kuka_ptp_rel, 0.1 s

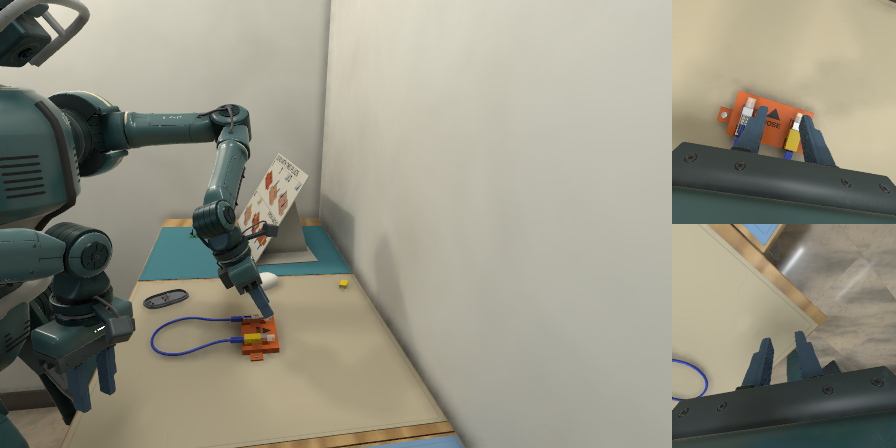R joints 92 63 -109 132 -101 76 88, 327 -229 91, 1 1 -100, -31 -95 -1, 28. L joints 98 17 -120 103 -116 72 118, 486 81 78, 42 18 -89, 39 -92 0, 40. Torso joints 400. Base. Camera 666 -695 508, -6 95 -30, 99 8 7

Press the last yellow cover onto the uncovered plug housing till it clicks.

L: PTP_REL {A1 0.25, A2 2.12, A3 -0.35, A4 -1.69, A5 0.96, A6 0.12, A7 -0.22}
